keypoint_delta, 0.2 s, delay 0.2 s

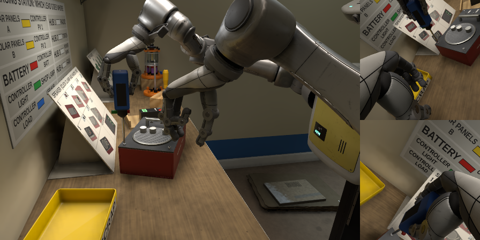R -159 184 691, -1 100 0, -97 -1 -24, 35, tips 15 26 134, 24 77 135, 7 78 135, -12 77 131. L 22 207 452, -1 100 0, 85 0 -52, 34, tips 14 -26 134, 26 -76 135, 7 -76 135, -11 -44 71. Base. Camera 1271, 1 36 93, 100 -2 0

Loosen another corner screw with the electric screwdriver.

R500514502486499494515499502t506544481i499473491m499486495r501493498 L501500500496499503503499498t500500500m501499500r500500500 B500500500
